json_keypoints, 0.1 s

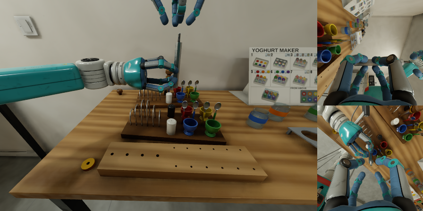R 464 -41 332, 0 -1 -100, 2 -100 1, 37, tips 0 -26 123, 26 0 123, 0 25 124, -26 0 123. L 461 -40 213, -2 -100 0, 71 -2 71, 17, tips 0 14 120, 16 0 121, 0 -16 121, -16 0 121. Base. Head 0 30. Camera 167 0 287, 86 0 -50, 0 -100 0
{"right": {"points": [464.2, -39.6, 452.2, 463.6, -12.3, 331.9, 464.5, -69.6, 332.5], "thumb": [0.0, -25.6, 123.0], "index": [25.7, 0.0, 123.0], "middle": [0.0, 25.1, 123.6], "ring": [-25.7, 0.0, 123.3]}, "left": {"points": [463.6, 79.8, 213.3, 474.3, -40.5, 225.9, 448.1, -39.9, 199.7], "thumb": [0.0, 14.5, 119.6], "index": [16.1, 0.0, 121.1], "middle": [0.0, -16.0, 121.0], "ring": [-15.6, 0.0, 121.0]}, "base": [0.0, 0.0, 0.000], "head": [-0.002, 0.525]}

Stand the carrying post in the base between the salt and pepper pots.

{"right": {"points": [464.5, -39.8, 449.7, 463.8, -12.3, 329.5, 464.5, -69.5, 330.0], "index": [25.8, 0.0, 122.9], "middle": [0.0, 25.3, 123.5], "ring": [-25.3, 0.0, 123.2]}, "left": {"points": [463.7, 79.6, 213.4, 469.1, -40.5, 220.8, 453.4, -40.1, 205.1], "thumb": [0.0, -0.5, 110.3], "index": [-11.1, 0.0, 101.8], "middle": [0.0, 10.8, 102.0], "ring": [11.2, 0.0, 102.0]}}
